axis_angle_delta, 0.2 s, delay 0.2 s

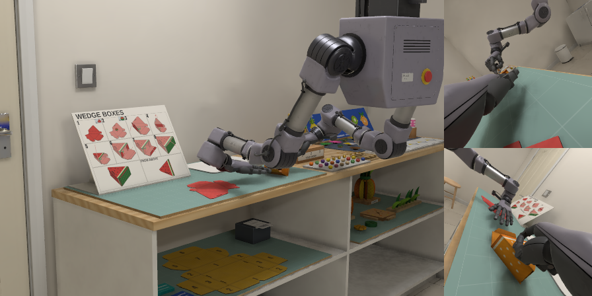R 540 -109 852, 14 35 -93, 34 86 37, 0, tips 33 78 95, 26 101 124, 5 40 64, -11 37 59, -27 36 54. L 505 134 788, 0 -38 -93, 1 93 -38, 30, tips 56 -104 74, 30 -143 97, 5 -154 102, -20 -145 97, -44 -122 85. Base. Camera -1155 1464 1297, 80 -58 -17, -59 -81 0

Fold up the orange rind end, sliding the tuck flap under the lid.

right position: 0.8 1.0 0.5; rotation: -0.94 0.34 0.06 0.8; thumb: 0.0 0.0 0.0; index: 0.1 0.9 -0.3; middle: 0.0 0.0 0.1; ring: 0.0 0.0 0.0; little: 0.0 0.0 0.0
left position: 0.0 -0.2 -1.8; gripper: 3.0; thumb: 0.0 0.0 0.0; index: 0.0 0.0 0.1; middle: 0.0 -0.1 -0.1; ring: 0.0 0.0 0.0; little: 0.0 0.0 0.0
base: 0.0 0.0 0.0
